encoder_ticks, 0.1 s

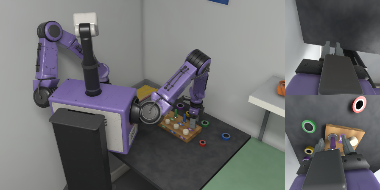R joints 138 31 -7 107 134 35 -85, 446 -398 61, 0 0 -100, -99 15 0, 58. L joints 153 8 32 129 -25 -42 39, 361 100 168, 0 0 -100, -48 -88 0, 20. Torso joints 771. Base. Camera -874 -492 1159, 79 24 -57, 28 -96 -2
3613,2402,1970,3261,3575,2444,1086,58,3784,2142,2410,3514,1761,1565,2492,20,771,0,0,2048

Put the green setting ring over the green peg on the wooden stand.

3639,2401,1964,3271,3572,2462,1079,58,3785,2142,2410,3515,1761,1566,2493,20,771,0,0,2048
